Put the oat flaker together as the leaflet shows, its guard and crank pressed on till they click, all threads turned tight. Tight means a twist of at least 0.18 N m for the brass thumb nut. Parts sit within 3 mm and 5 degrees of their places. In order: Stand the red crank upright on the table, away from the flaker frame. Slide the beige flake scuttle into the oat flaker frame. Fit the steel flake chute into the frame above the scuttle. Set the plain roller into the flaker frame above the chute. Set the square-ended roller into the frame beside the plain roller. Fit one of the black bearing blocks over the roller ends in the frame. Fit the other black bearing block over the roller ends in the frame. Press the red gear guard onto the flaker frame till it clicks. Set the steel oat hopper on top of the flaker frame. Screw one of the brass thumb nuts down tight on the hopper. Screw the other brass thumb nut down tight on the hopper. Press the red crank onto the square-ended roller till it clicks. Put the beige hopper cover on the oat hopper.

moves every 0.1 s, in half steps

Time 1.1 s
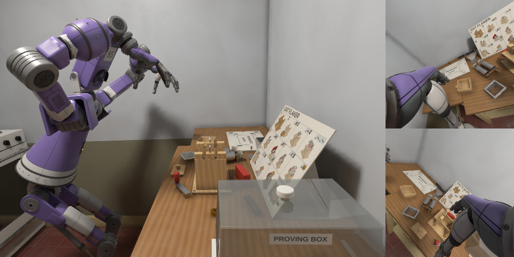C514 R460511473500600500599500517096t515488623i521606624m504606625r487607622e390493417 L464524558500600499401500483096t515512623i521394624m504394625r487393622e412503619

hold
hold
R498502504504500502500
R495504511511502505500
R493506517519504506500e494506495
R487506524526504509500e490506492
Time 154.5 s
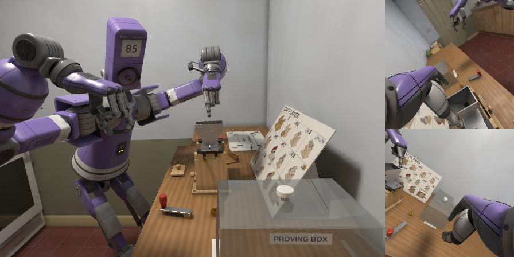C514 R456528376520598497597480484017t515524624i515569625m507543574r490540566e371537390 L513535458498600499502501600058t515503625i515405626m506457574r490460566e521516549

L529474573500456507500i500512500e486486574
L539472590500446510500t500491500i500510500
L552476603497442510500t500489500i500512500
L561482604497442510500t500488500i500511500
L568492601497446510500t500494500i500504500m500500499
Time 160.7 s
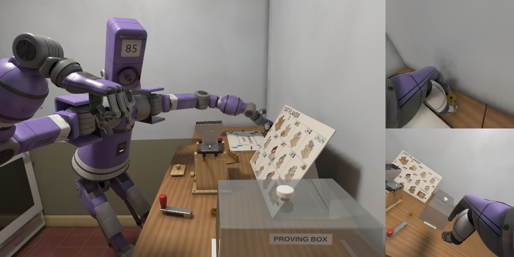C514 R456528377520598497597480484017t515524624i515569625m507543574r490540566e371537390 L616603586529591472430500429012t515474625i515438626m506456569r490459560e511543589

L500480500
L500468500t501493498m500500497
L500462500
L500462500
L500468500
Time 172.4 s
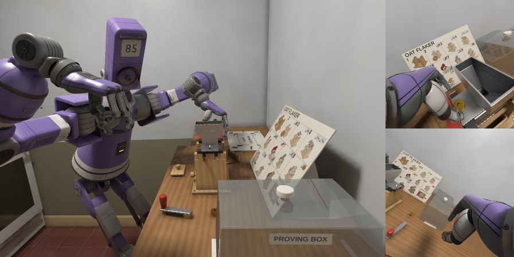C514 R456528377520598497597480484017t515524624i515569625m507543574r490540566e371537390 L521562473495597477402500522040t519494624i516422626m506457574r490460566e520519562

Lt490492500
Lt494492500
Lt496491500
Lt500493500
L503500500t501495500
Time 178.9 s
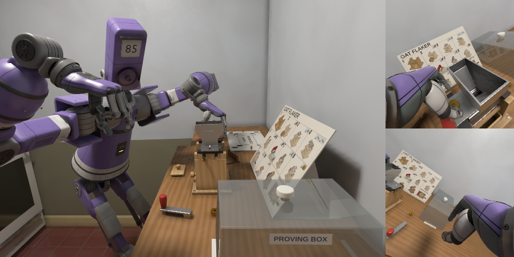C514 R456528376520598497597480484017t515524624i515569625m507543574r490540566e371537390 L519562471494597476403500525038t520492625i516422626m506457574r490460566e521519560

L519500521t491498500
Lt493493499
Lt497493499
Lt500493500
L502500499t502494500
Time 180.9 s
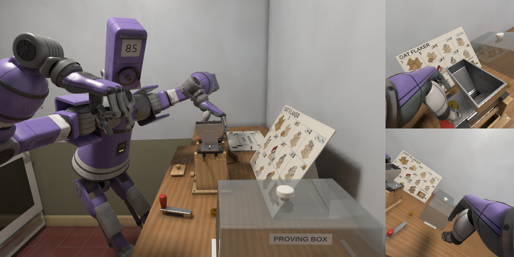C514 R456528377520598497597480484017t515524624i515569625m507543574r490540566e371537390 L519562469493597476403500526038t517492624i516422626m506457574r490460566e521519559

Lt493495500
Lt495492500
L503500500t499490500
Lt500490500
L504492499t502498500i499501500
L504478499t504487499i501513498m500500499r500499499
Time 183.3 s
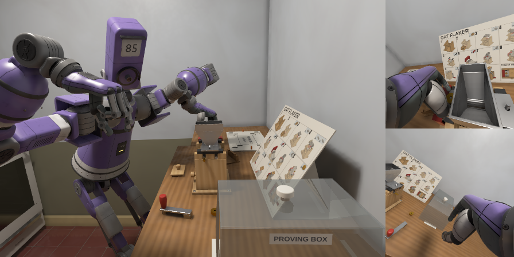C514 R456528377520598497597480484017t515524624i515569625m507543574r490540566e371537390 L514562471511597478411500455024t515481625i515426626m506457574r490460566e518507536

Lt500494500i500506500
Lt500495500i500506500
Lt500496500i500506500
Lt500495500i500507500
Lt500495500i500502500
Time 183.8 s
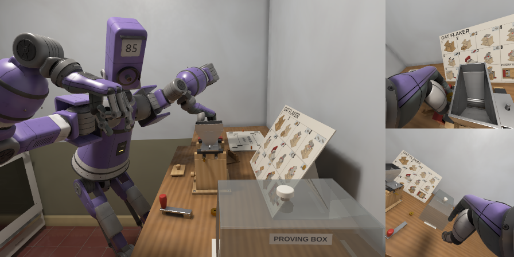C514 R456528377520598497597480484017t515524624i515569625m507543574r490540566e371537390 L514562471512597479411501454012t515473625i515435626m506457574r490460566e517507535

Lt500492498i501510497
Lt503474490i505528488m500500498r500500498
L500502500501502502500t505460480i508542477m500500497r500500497
L501500502501514502500t506456476i510544473m500500497
L501500504500526500500t506456476i510544473m500500497r500500497
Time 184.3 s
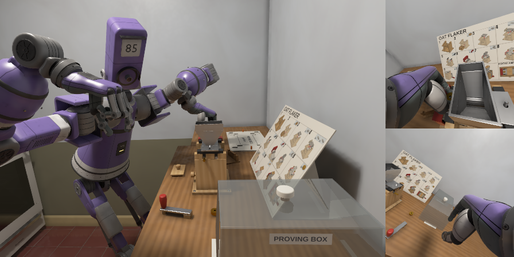C514 R456528376520598497597480484017t515524624i515569625m507543574r490540566e371537390 L514562471510597479408500460008t517470624i515437625m507457571r490460563e518507536

L500500507500532500500t505457476m500500497r500500497
L500500507500534500500m500500497
L501500504500536500500m500500497r500499497
L501498504500534500500
L502498503500534500500t499458476i510545472m500500497r500499497e502508545
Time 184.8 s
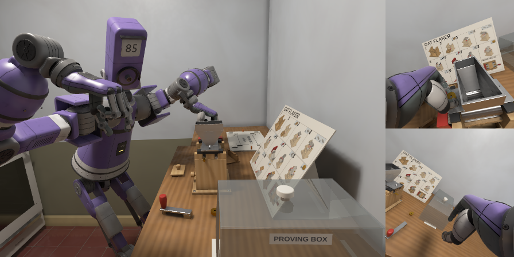C514 R456528376520598497597480484017t515524624i515569625m507543574r490540566e371537390 L514562472504597476401501489007t522469624i515437625m507457567r490459558e519510546

L502498503501532502500
L502498503500522500500t497458476m500500497r500499498
L502498503498508501500
Lt496458477m500499499r500499499
hold
L500498503
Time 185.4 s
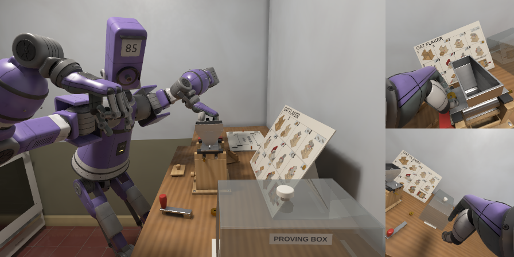C514 R456528376520598497597480484017t515524624i515569625m507543574r490540566e371537390 L514562471500597476400501501008t522469624i515437625m507456563r490457556e519511552

Lt495458477m500499499
L501498504500504500500
L502498503500512500500
L502498503501520502500t494458476i509546471
L503498505501524502500
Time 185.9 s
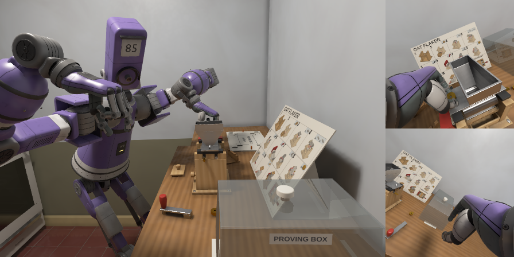C514 R456528376520598497597480484017t515524624i515569625m507543574r490540566e371537390 L514562471499597476400501508008t521469624i515437625m507455562r490457556e520512554

L503500505500524500500
L502498506500518500500
L502498506
hold
Lt495458477
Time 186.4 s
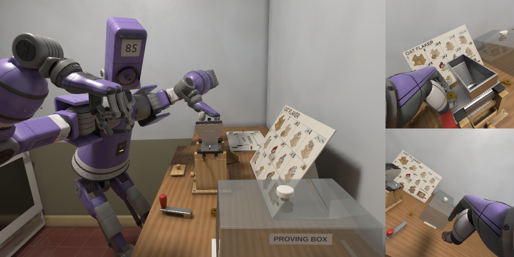C514 R456528376520598497597480484017t515524624i515569625m507543574r490540566e371537390 L514562472496597477402500520008t516468624i516436625m507455562r490457556e520514558

hold
hold
L505500504500508500500
L505500504500514500500
L505500504500512500500
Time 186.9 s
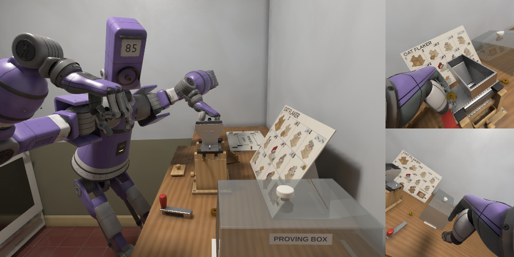C514 R456528376520598497597480484017t515524624i515569625m507543574r490540566e371537390 L514562472494597477403500524008t514468623i516435625m507455562r490457556e520515560

hold
L504500502
hold
hold
L501500502500500500500t501459478
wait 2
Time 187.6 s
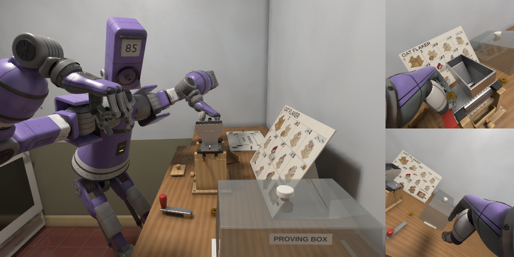C514 R456528376520598497597480484017t515524624i515569625m507543574r490540566e371537390 L514562472494597477403500526008t514468623i516435625m507455562r490457556e520515560

hold
L500500500500500500500
hold
hold
L501500502
L500500500500500500500
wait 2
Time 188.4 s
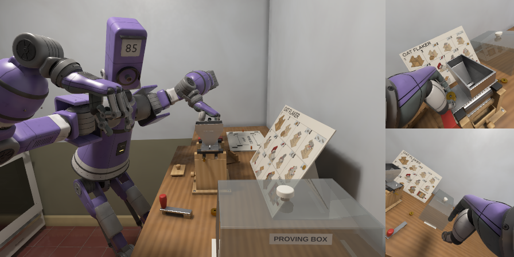C514 R456528377520598497597480484017t515524624i515569625m507543574r490540566e371537390 L514562471494597477403500524009t514468624i516435625m507455562r490457556e520515559

hold
Lt502466484i507541479
Lt500486496i502517495
Lt500501500i500499500
hold
Lt499501499i501498500
Li500498500
Lt499505500i500496500m500500501r500500501
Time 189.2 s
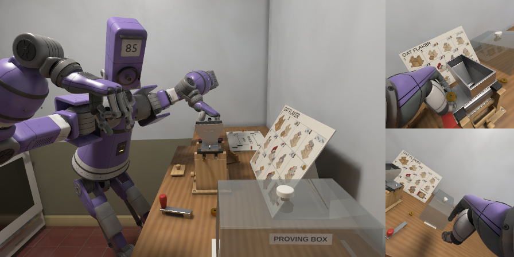C514 R456528377520598497597480484017t515524624i515569625m507543574r490540566e371537390 L513562472494597477403500525013t513471623i515431626m507455562r490457556e520515560

Lt501508501i500494500m500501505r500501505
Lt501506501i500497500m500502507
Li499500500m500502508r500501505
L500498500i500502500m499500506r500501505
L502488503500504500500t501500500m499499504
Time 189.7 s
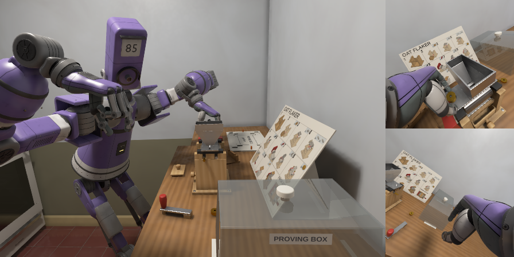C514 R456528377520598497597480484017t515524624i515569625m507543574r490540566e371537390 L513562472494597477403500525021t514478624i515428626m506457572r490459564e520515560

L505476504m500500502r500501503
L505464507
L502456506m500500501
L502456506
L502462503
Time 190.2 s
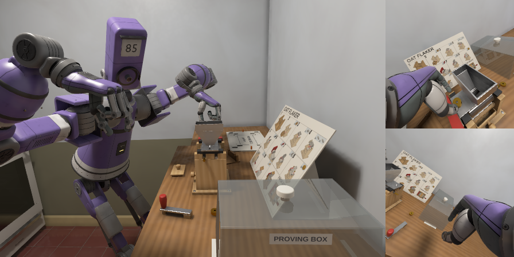C514 R456528377520598497597480484017t515524624i515569625m507543574r490540566e371537390 L514552473494597477404500527021t515478624i516429626m506457574r490460566e518512562

L501478502
L500490500
hold
hold
R508518519t500497500i500502500 L514492517503508498500
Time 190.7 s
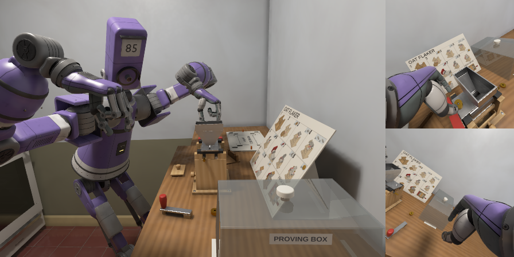C514 R456528377520598497597480484017t515524624i515569625m507543574r490540566e371537390 L515550473494597477404500528021t515478624i516429626m506457574r490460566e518511563

R518538536501502502500t500494500i500506500 L530482535505518494500
R528556554501502504500 L545472554505526489500e488536570
R536570562501502504500 L558468565505532487500e480540583
R547582560500502507500 L565464572505536487500
R556588551501504509500 L566460576505538487500
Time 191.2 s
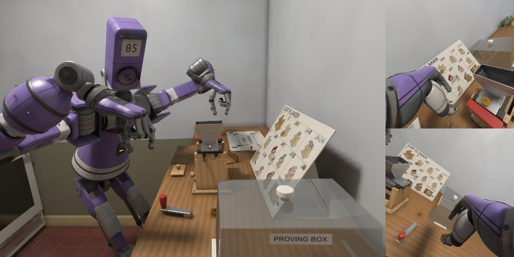C514 R465546391515599496597484482026t515519624i515575625m507543574r490540566e370540390 L529541490499598482415508553021t515478624i516429626m506457574r490460566e513519581

R568588545504504512500 L568462579506538484500
R576580542504506512500 L566464576505538482500
R578580545503506515500 L564464575503536483500
R575576548502506513500 L560466568502534486500
R572578550501504509500e581530504 L550470558501530487500
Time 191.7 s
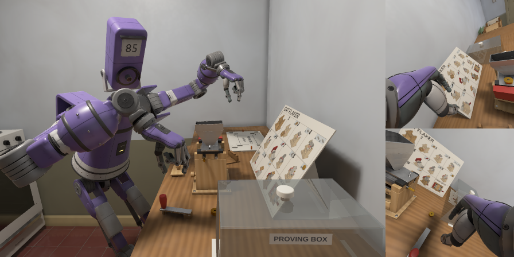C514 R485568403503600499597497476026t515519624i515575625m507543574r490540566e392549387 L546532509507598484438517577021t515478624i516429626m506457574r490460566e506527595

R568580548502502506500 L540476547500524490500
R573576534 L532480539500518490500
R580566517501502502500 L522486528500514493500
R578548499 L513494515500508497500
R568536489
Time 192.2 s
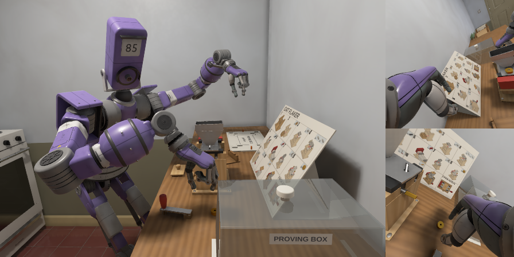C514 R504585409500600500597500475026t515519624i515575625m507543574r490540566e411558391 L552528517510598482450520584021t515478624i516429626m506457574r490460566e504528597

R551522486
R538514488500500500500
R521508492
hold
R500500500
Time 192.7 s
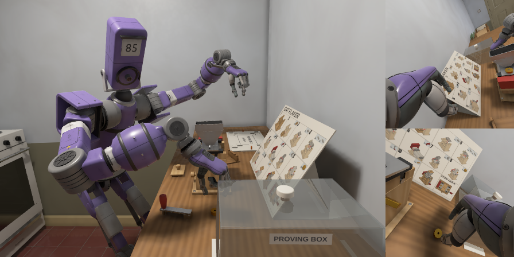C514 R511588407500600500597500475026t515519624i515575625m507543574r490540566e417559394 L552528517510598483450520584021t515478624i516429626m506457574r490460566e504528597

hold
R500502500
R500514500
R497528500
R497540500
R500544500497500500500e491514501
